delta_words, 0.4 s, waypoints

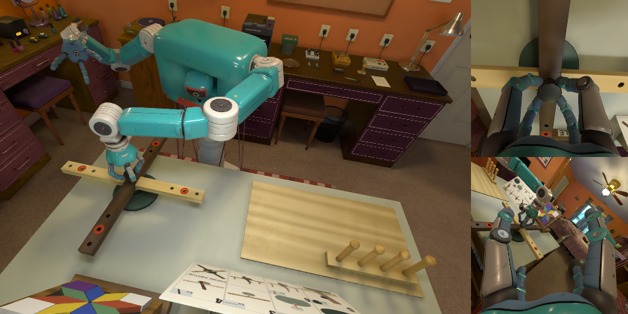R -518 395 785, 43 7 -90, -90 8 -43, 126, tips 0 -73 123, 72 0 123, 0 72 123, -72 0 123. L -294 601 475, 1 100 0, 80 -1 60, 32, tips 0 22 123, 23 0 123, 0 -23 122, -23 0 123. Base. Camera 1510, 6 72 69, 100 -8 0

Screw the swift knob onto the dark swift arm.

R right 0 L down 1 near 1 cw 17 close 1t500501500i501500500m500499500r499500500
